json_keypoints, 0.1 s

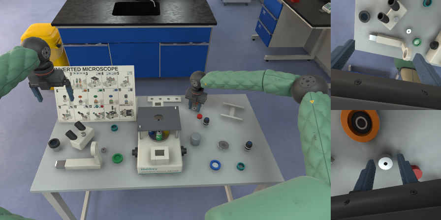R 914 -30 18, 0 0 -100, -50 -87 0, 41. L 669 585 338, 0 0 -100, 0 -100 0, 110. Camera -24 206 950, 71 -5 -71, -6 -100 2
{"right": {"points": [914.5, -29.5, 137.5, 929.6, -3.1, 17.4, 899.1, -56.3, 17.6]}, "left": {"points": [669.4, 585.3, 458.4, 669.3, 520.1, 338.5, 669.3, 650.1, 338.3]}}

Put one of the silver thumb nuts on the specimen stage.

{"right": {"points": [914.8, -29.6, 136.8, 922.8, -15.6, 16.7, 906.5, -44.0, 16.8]}, "left": {"points": [669.5, 585.2, 458.3, 669.5, 520.2, 338.3, 669.4, 650.2, 338.3]}}
